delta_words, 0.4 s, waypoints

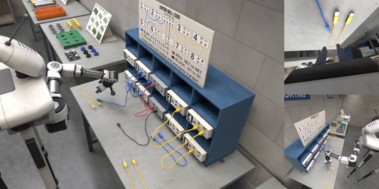R -307 1065 1393, -54 76 36, -56 0 -83, 32. Base. Camera 1173, 0 62 78, 100 0 0

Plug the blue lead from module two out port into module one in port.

R right 2 down 58 away 4 ccw 5 B500500500
